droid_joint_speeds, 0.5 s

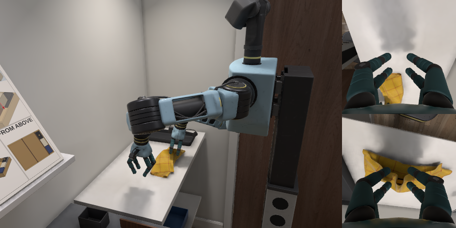R joints 5 6 -36 113 1 -103 -68, 394 -63 66, 21 1 -98, -24 97 -4, 34, tips 18 -25 131, 19 25 131, -19 25 131, -19 -25 131. L joints 93 49 -119 110 -102 63 66, 440 201 100, 7 0 -100, 100 4 7, 31, tips 18 23 131, 19 -24 131, -19 -23 131, -19 23 131. Torso joints 790. Base. Camera -37 970 702, 37 -85 -37, -92 -39 -3

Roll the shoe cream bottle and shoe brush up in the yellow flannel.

[0.00, 0.00, 0.00, 0.00, 0.00, 0.00, 0.00, 0.87, 0.000, 0.022, 0.000, 0.000, -0.021, 0.000, 0.000, -0.017, 0.000, 0.000, 0.021, 0.000, 0.00, 0.00, 0.00, 0.00, 0.00, 0.00, 0.00, 0.73, 0.000, 0.000, 0.000, 0.000, 0.000, 0.000, 0.000, 0.000, 0.000, 0.000, 0.000, 0.000, 0.000, 0.000, 0.000, 0.000]
